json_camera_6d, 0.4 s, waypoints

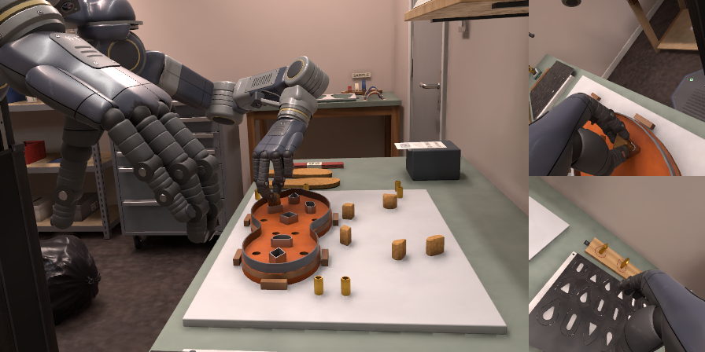R -99 29 384, 5 97 25, 98 0 -20, 96, tips 15 -12 123, 21 106 124, 4 106 125, -13 107 122, -28 104 102. L 15 33 954, 5 98 20, 57 -19 80, 6, tips 15 -36 123, 25 -54 125, 7 -59 125, -10 -43 56, -22 -42 51. Base. Camera 331, -6 -97 -24
{"right": {"position": [-0.099, 0.029, 0.384], "rotation": [0.197, -0.253, 0.947, 0.979, -0.003, -0.204], "gripper": 0.096, "thumb": [0.015, -0.012, 0.123], "index": [0.021, 0.106, 0.124], "middle": [0.004, 0.106, 0.125], "ring": [-0.013, 0.107, 0.122], "little": [-0.028, 0.104, 0.102]}, "left": {"position": [0.015, 0.033, 0.954], "rotation": [-0.824, -0.074, 0.562, 0.565, -0.187, 0.803], "gripper": 0.006, "thumb": [0.015, -0.036, 0.123], "index": [0.025, -0.054, 0.125], "middle": [0.007, -0.059, 0.125], "ring": [-0.010, -0.043, 0.056], "little": [-0.022, -0.042, 0.051]}, "base": [0.000, 0.000, 0.000]}

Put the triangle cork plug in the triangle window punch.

{"right": {"position": [-0.098, 0.029, 0.384], "rotation": [0.197, -0.254, 0.947, 0.979, -0.003, -0.204], "gripper": 0.096, "thumb": [0.015, -0.012, 0.123], "index": [0.021, 0.106, 0.124], "middle": [0.004, 0.106, 0.125], "ring": [-0.013, 0.107, 0.122], "little": [-0.028, 0.104, 0.102]}, "left": {"position": [0.015, 0.040, 0.956], "rotation": [-0.823, -0.080, 0.562, 0.567, -0.189, 0.802], "gripper": 0.000, "thumb": [0.017, -0.060, 0.113], "index": [0.021, -0.042, 0.120], "middle": [0.006, -0.044, 0.118], "ring": [-0.010, -0.043, 0.056], "little": [-0.022, -0.042, 0.051]}, "base": [0.000, 0.000, 0.000]}
